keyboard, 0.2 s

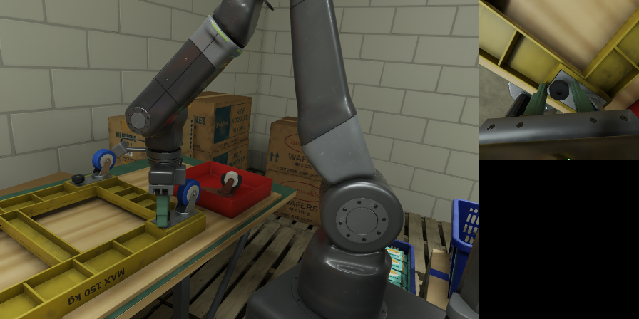R -138 334 613, 0 100 0, -13 0 99, 40. Base. Camera 413, 3 30 95, 100 -8 0

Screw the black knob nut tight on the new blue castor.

> r1 s1 q24
